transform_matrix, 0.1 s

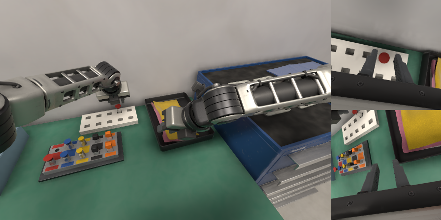R 411 -139 130, 56 32 -76, -5 -91 -42, 29. L 675 -13 83, 54 -3 -84, -6 -100 0, 35. Base. Head -20 40. Camera 120 -29 466, 72 -26 -64, -34 -94 0
right matrix: 0.827 -0.051 0.560 0.411 -0.274 -0.906 0.323 -0.139 0.491 -0.421 -0.763 0.130; gripper: 0.029
left matrix: 0.839 -0.055 0.541 0.675 -0.046 -0.998 -0.030 -0.013 0.542 0.001 -0.841 0.083; gripper: 0.035
base: 0.000 0.000 0.000
head: -0.350 0.698

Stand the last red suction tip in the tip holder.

left matrix: 0.839 -0.054 0.542 0.676 -0.046 -0.999 -0.029 -0.013 0.543 -0.001 -0.840 0.081
